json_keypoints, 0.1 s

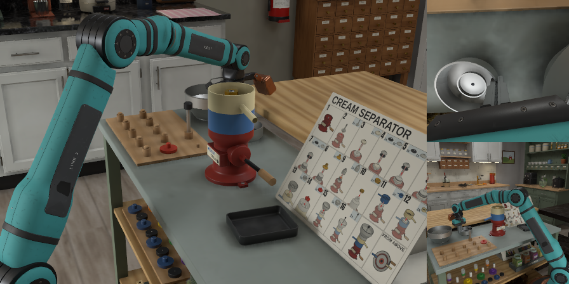R 726 551 33, 0 0 -100, -35 94 0, 3. Base. Camera 255 -1056 646, 22 90 -38, 97 -24 0
{"arm": {"points": [726.1, 551.2, 153.0, 729.9, 540.7, 32.9, 722.1, 561.9, 33.0]}, "base": [0.0, 0.0, 0.000]}

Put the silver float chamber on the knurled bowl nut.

{"arm": {"points": [725.5, 550.0, 187.1, 728.8, 540.6, 67.1, 721.8, 559.6, 67.1]}, "base": [0.2, 0.1, 0.000]}
